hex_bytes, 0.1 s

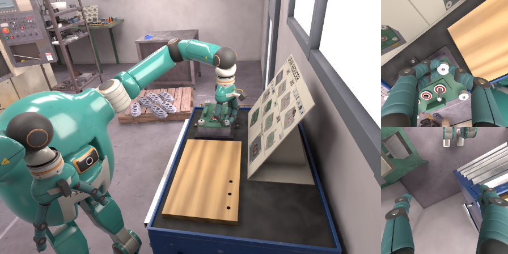R -303 460 388, 0 100 0, 59 0 80, 126, tips 0 -75 146, 12 74 147, -12 74 147. L 91 495 831, 0 100 0, -73 0 -69, 15, tips 0 16 145, 12 -15 146, -12 -16 147. Base. Camera 1534, -4 52 85, 100 8 0

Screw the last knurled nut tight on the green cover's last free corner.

8008008008008008000008008008008008008008008008007FB80180180E7FBA92FFF800800800800800800800800800800800800
